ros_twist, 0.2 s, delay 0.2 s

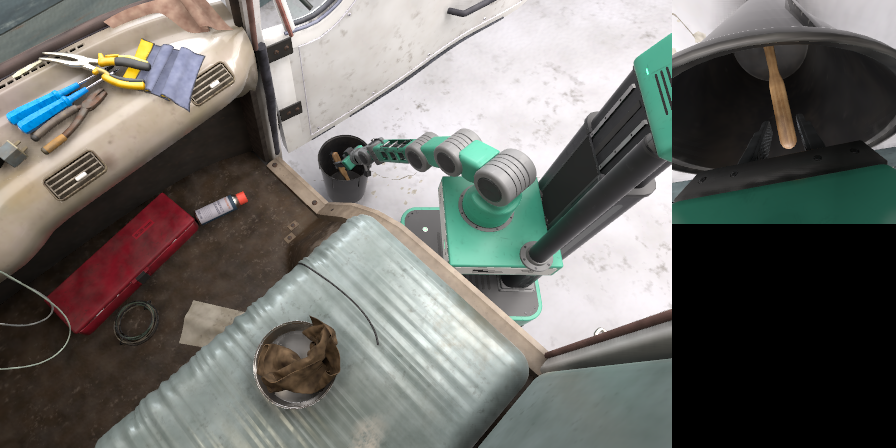R 508 -476 222, 45 -39 -80, 65 76 -1, 43. Camera 452 592 1877, 4 -41 -91, -100 -3 -3

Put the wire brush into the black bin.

twist: {linear: {x: 0.000, y: 0.000, z: 0.000}, angular: {x: 0.00, y: 0.00, z: 0.00}}
gripper: {position: 0.052}
